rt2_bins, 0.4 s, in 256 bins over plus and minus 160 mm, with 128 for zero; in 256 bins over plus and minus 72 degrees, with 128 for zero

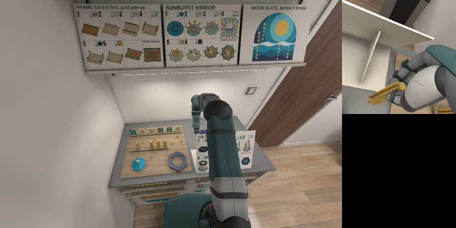R 579 -24 1030, 15 -21 -97, -94 28 -20, 4, tips 15 39 123, 24 58 125, 6 57 124. Base. Camera 23 173 1706, 74 1 -68, 1 -100 0

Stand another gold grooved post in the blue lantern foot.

0 142 64 85 131 136 119 255 128 128 128 128 127 128 128 128 128 128 128 128
